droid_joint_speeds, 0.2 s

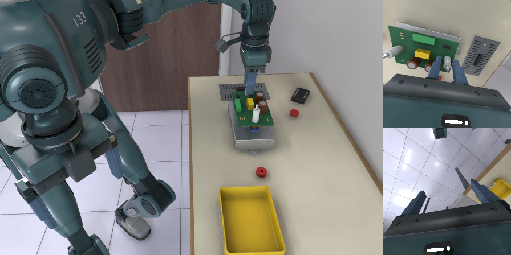R joints 108 42 -90 114 -73 95 -108, 391 -144 946, 0 0 -100, 0 100 0, 110. L joints 80 84 -74 120 92 -95 79, 355 376 864, 1 0 -100, -68 73 -1, 28. Torso joints 269. Base. Camera 710 -232 1325, -52 54 -66, 74 67 -3

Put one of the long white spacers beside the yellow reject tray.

[0.00, 0.00, 0.00, 0.00, 0.00, 0.00, 0.00, 0.00, 0.00, 0.00, 0.00, 0.00, 0.00, 0.00, 0.00, 0.92, 0.000, 0.000, 0.000, 0.00]
